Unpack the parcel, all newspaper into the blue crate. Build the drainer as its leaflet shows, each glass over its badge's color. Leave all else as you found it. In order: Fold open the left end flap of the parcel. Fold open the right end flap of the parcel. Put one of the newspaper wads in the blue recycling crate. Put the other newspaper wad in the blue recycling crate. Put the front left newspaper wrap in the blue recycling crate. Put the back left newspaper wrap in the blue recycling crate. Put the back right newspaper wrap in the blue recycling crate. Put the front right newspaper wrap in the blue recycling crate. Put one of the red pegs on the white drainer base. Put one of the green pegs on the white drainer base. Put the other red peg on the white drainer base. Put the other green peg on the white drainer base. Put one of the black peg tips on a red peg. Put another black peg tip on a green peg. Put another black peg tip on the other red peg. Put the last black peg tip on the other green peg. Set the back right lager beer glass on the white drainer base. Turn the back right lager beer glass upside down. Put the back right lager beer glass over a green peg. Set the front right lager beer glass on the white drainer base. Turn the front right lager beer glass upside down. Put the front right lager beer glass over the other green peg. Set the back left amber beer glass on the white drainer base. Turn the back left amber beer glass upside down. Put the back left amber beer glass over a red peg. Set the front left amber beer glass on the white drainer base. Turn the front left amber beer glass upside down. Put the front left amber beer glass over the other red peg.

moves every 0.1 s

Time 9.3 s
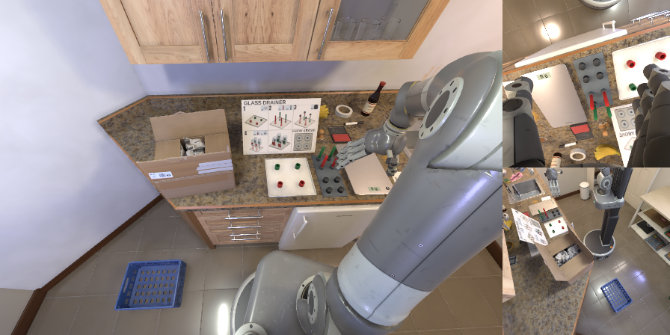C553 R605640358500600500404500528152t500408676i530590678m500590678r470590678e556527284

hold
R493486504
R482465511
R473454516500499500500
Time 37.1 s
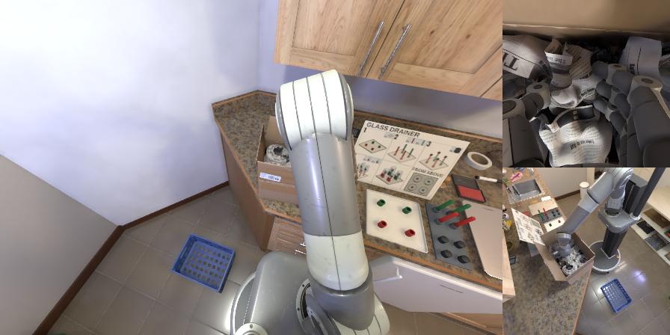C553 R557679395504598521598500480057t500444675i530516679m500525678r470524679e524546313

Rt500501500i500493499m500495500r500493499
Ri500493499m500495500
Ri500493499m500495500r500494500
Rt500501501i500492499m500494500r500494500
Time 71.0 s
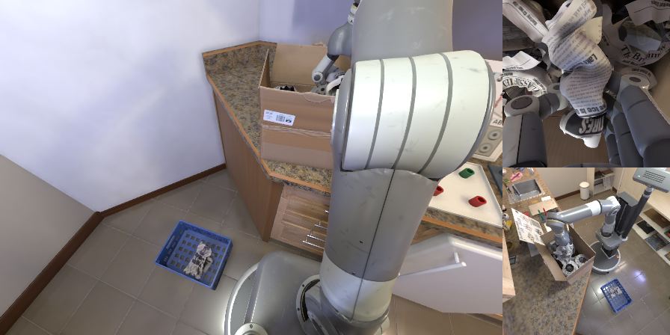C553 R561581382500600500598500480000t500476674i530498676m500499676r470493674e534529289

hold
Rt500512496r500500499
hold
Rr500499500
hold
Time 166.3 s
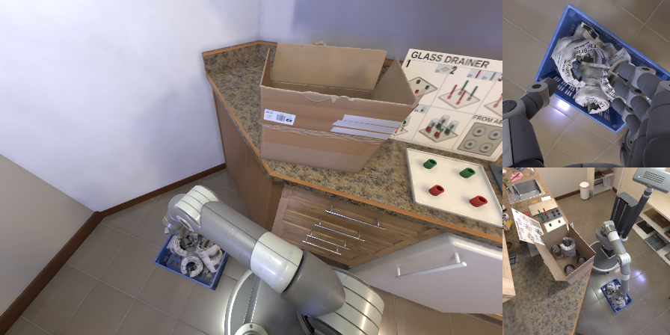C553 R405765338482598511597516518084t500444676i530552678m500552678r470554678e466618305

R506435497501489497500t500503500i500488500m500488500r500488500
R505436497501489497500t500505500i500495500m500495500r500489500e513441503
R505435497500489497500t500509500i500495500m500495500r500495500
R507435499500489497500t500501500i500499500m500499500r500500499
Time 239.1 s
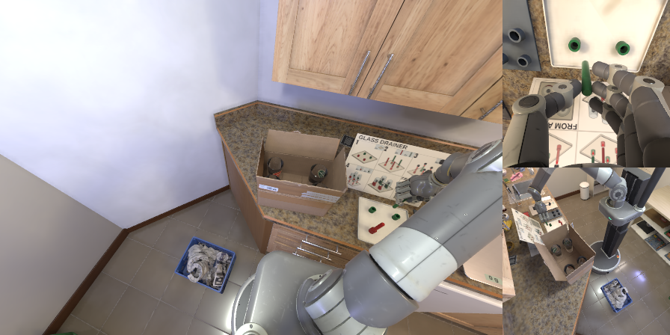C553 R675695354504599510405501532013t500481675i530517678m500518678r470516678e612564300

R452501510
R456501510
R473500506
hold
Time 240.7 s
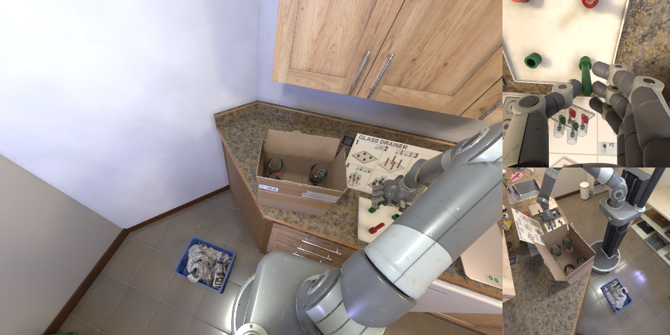C553 R655706354503599510405500532013t500481675i530517678m500518678r470516678e607562303

R500507500
hold
hold
hold
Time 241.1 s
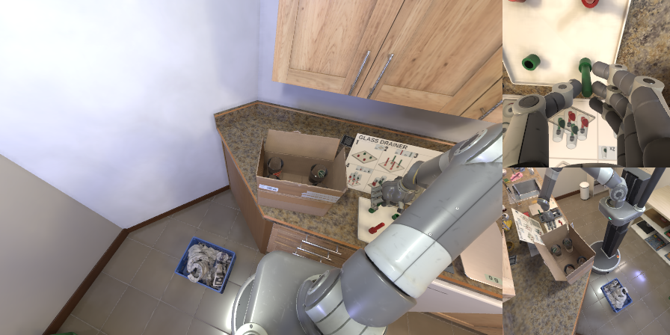C553 R655708354504599510405500532013t500482675i530517678m500518678r470516678e607563303

Rt500501500m500498500
Rm500499500
Rt500499500i500501500m500501500r500501500
Rt500498500i500503500m500502500r500503500
Rt500496500i500504500m500504500r500504500
Rt500495500i500505500m500505500r500505500
Rt500491500i500509500m500507500r500509500
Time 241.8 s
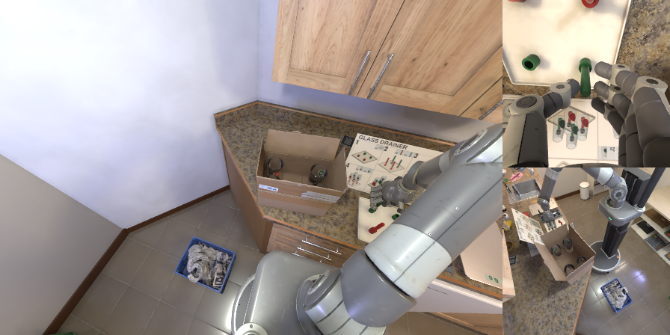C553 R655708354504599510405500532022t500477675i530521678m500522678r470521678e607563303

Rm500506500
hold
hold
R500497500
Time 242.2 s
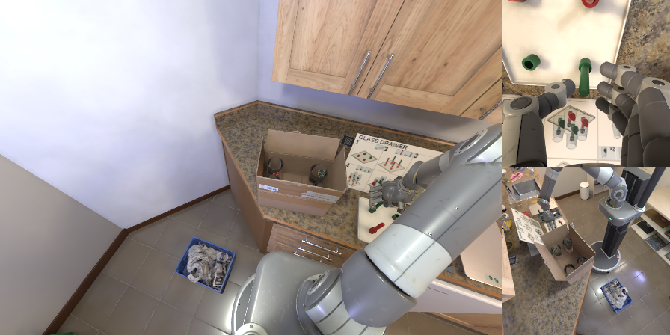C553 R655707354504599510405500532033t500471676i530528678m500527678r470527678e607563303

R502480499t500499500e492488497
R506465497
R518470492
R533486486
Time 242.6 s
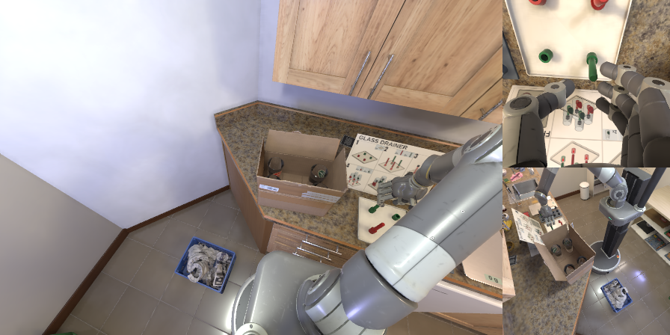C553 R662696352504599510405501532033t500471676i530528678m500527678r470528678e606557300

R544496484
R546500482
R545500481
R544499481
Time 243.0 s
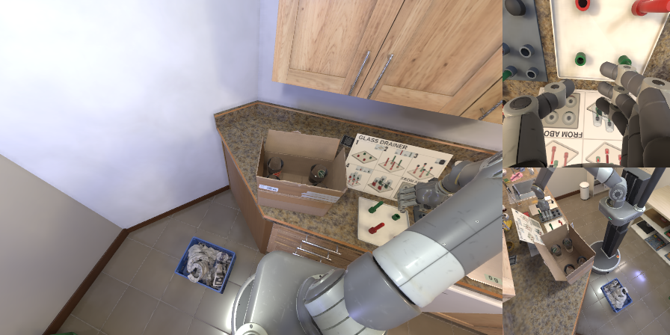C553 R681696344503599510405500532034t500470676i530528678m500527678r470528678e615563295

R546499482
R547500482
R546500481
R545500481e519527493
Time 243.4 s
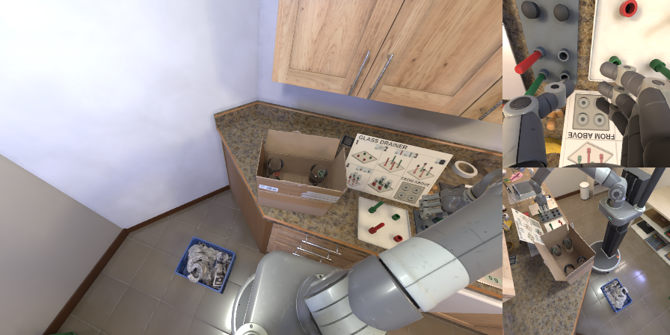C553 R701696336503599510405500532034t500470676i530528678m500527678r470528678e624573290

R545499482e518530494
R545500483
R542500483
R538500484
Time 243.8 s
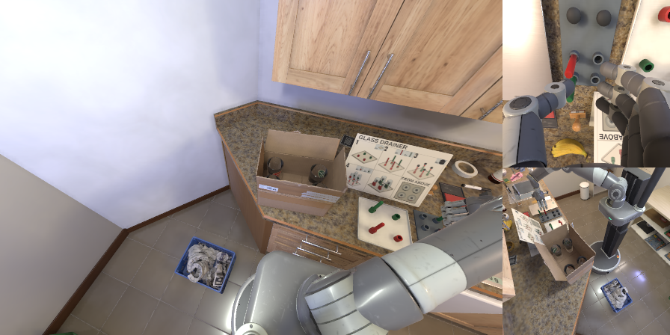C553 R720695328503599510405500532034t500470676i530528678m500527678r470528678e632589287

R528500489
R513500495
hold
hold
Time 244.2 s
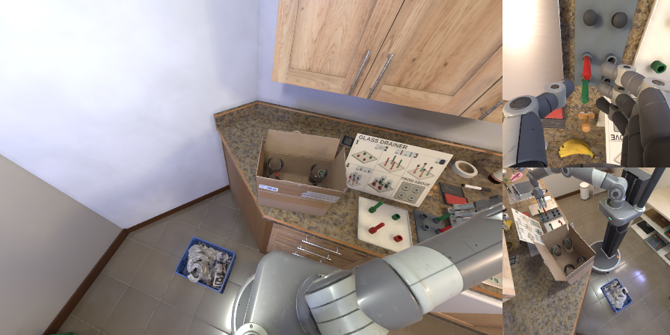C553 R726695326503599510405500532034t500470676i530528678m500527678r470528678e635598285

hold
R500511501
R499522501
R499526501
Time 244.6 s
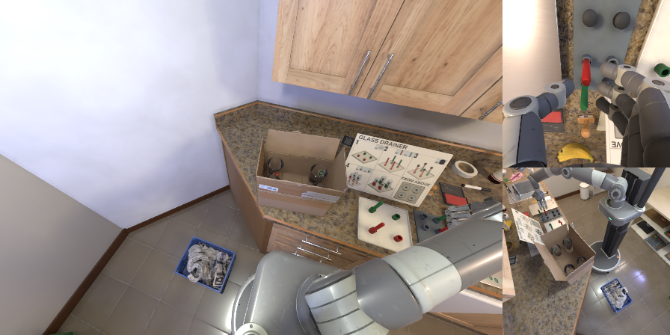C553 R726701326503599510405500532034t500470676i530528678m500527678r470528678e636600285

R500523500
R500514500
hold
hold
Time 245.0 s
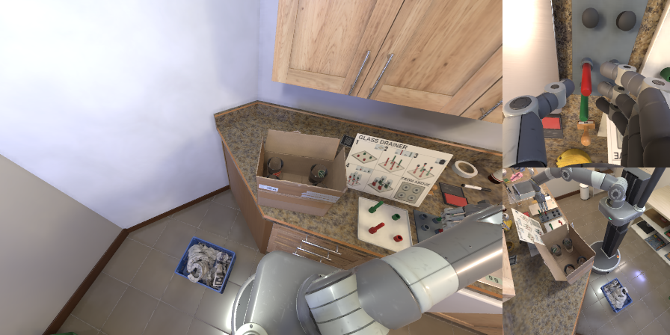C553 R726706326504599510405500532034t500470676i530528678m500527678r470528678e636604286

R499500500t500503500i500496500m500496500r500496500
Rt500511500i500489500m500489500r500489500
Rt500502500i500499500m500499500r500499500
Rt500502500i500498500m500498500r500498500
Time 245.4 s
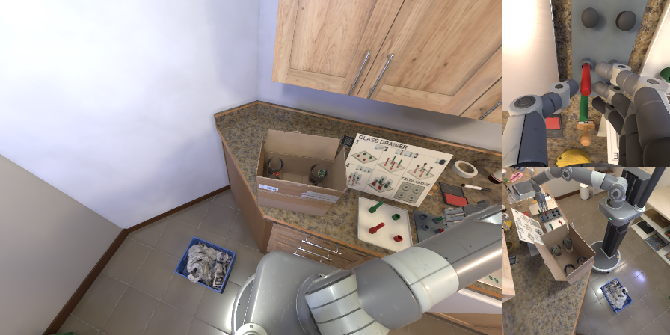C553 R726707326504599510405500532023t500476676i530522678m500522678r470522678e636604286

Rt500504500i500495500m500496500r500495500
Rt500504500i500495500m500495500r500495500
Rt500504500i500495500m500495500r500495500
Rt500501500i500499500m500499500r500499500
Rt500502499i500498499m500498499r500499499
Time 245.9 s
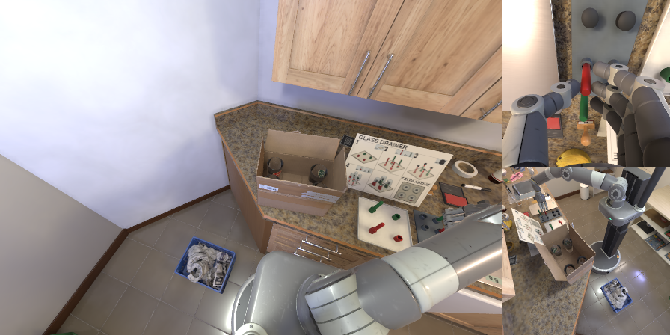C553 R726706326504599510405500532015t500479676i530518678m500518678r470518678e636604286

Rt500501500i500499500m500499500r500499500
Rt500502500m500498500
Rt500502500i500499500
Rr500499500
Rt500502499m500498499
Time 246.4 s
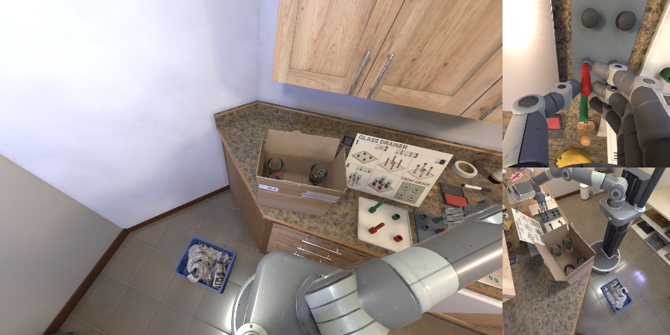C553 R726706326504599510405500532014t500480676i530517678m500517678r470517678e636604286

Ri500499500r500499500
R500497500
R500485500
R498473499
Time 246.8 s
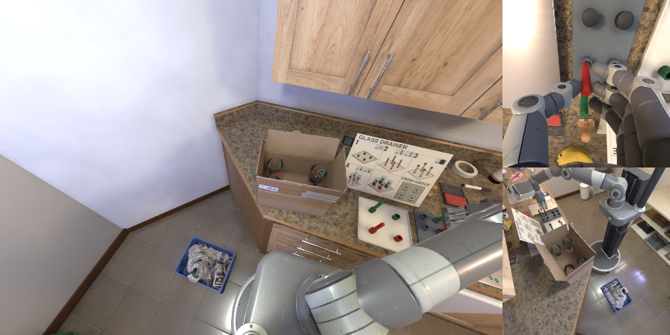C553 R726702326504599510405500532013t500481675i530516678m500517678r470516678e636602286

R486472499
R473480498
R462490498
R456497497
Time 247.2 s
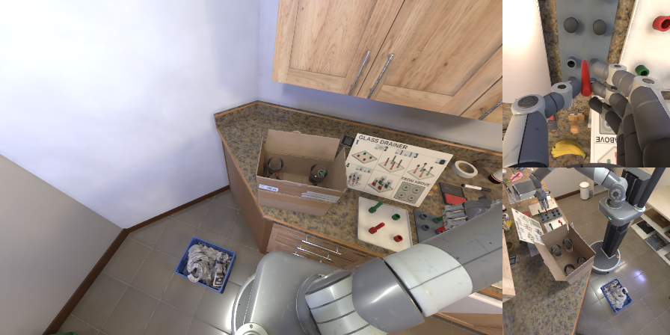C553 R713695325504599510405501532013t500481675i530516678m500517678r470516678e631582284

R453500497
R451500496
R450501496
R450501497m500497499e478470502
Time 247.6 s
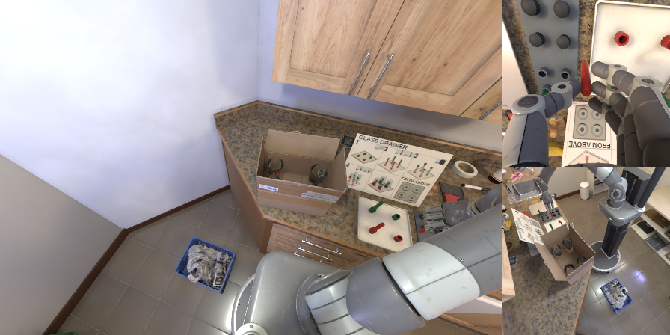C553 R691696324505599510405501532013t500481675i530516678m500517678r470516678e622565283

R451501497
R453500496
R467500497
hold
